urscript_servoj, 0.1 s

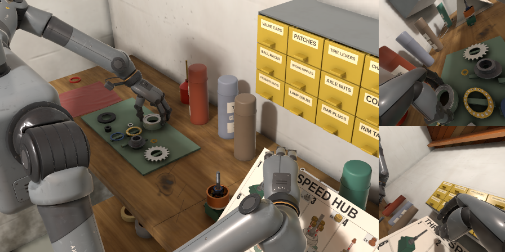R joints -10 22 41 120 109 -71 -56, 473 -359 1131, 62 55 -56, 40 39 83, 12, tips 17 32 124, 25 61 124, 6 61 124, -14 61 121. L joints 72 80 -98 106 112 -22 -34, 551 263 933, 1 0 -100, -57 82 -1, 58, tips 17 -9 124, 27 -84 125, 6 -83 125, -13 -41 58. Torso joints 753. Base. Camera -139 -918 1780, 48 68 -54, 80 -60 -5
servoj([-0.1825, 0.3834, 0.7101, 2.0991, 1.9043, -1.2407, -0.9828]) # right
rq_move(222) # right
set_thumb([0.017, 0.032, 0.124]) # right
set_index([0.025, 0.061, 0.124]) # right
set_middle([0.006, 0.061, 0.124]) # right
set_ring([-0.014, 0.061, 0.121]) # right
servoj([1.2572, 1.4034, -1.7187, 1.8545, 1.9482, -0.3865, -0.5879]) # left
rq_move(100) # left
set_thumb([0.017, -0.009, 0.124]) # left
set_index([0.027, -0.084, 0.125]) # left
set_middle([0.006, -0.083, 0.125]) # left
set_ring([-0.013, -0.041, 0.058]) # left
set_torso([0.753])
set_base([0.000, 0.000, 0.0000])

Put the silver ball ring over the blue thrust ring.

servoj([-0.1838, 0.3827, 0.7122, 2.0996, 1.9065, -1.2420, -0.9835]) # right
set_thumb([0.017, 0.032, 0.123]) # right
set_index([0.025, 0.061, 0.125]) # right
set_middle([0.006, 0.061, 0.125]) # right
servoj([1.2798, 1.4336, -1.7100, 1.8840, 1.9416, -0.4103, -0.5671]) # left
rq_move(139) # left
set_thumb([0.018, -0.024, 0.123]) # left
set_index([0.026, -0.076, 0.125]) # left
set_middle([0.006, -0.074, 0.123]) # left
set_ring([-0.013, -0.042, 0.057]) # left
set_base([0.000, 0.000, -0.0001])
